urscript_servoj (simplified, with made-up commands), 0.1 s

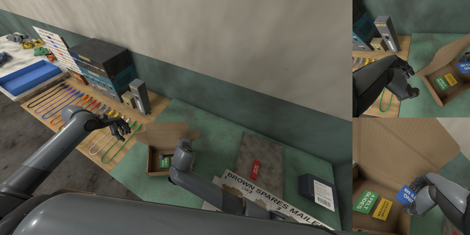R joints 6 20 -66 109 -21 -82 73, 394 10 935, -1 -1 -100, 100 -5 -1, 47, tips 18 22 123, 27 87 125, 6 85 125, -16 83 121. L joints -20 53 3 130 62 -71 38, 401 297 1040, -29 -44 -85, -94 -4 34, 38, tips 17 -20 123, 26 -74 125, 6 -74 124, -15 -74 121. Torso joints 843. Base. Camera 124 9 1590, 60 7 -80, 12 -99 0
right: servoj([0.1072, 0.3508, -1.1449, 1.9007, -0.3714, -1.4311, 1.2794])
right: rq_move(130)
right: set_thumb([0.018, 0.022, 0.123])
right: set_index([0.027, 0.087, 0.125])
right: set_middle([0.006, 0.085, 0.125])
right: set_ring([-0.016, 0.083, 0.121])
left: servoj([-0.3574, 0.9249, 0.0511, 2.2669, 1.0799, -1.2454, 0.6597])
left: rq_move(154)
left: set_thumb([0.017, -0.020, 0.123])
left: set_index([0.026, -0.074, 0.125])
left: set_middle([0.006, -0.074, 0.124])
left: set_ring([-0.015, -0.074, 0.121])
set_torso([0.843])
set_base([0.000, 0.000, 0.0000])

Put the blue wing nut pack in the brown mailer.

right: servoj([0.1719, 0.2796, -1.2327, 1.7408, -0.3592, -1.2922, 1.2574])
right: rq_move(168)
right: set_thumb([0.019, 0.038, 0.120])
right: set_index([0.027, 0.079, 0.125])
right: set_middle([0.006, 0.077, 0.124])
left: servoj([-0.3571, 0.9251, 0.0521, 2.2683, 1.0811, -1.2469, 0.6610])
left: rq_move(153)
left: set_thumb([0.017, -0.019, 0.124])
left: set_index([0.026, -0.073, 0.125])
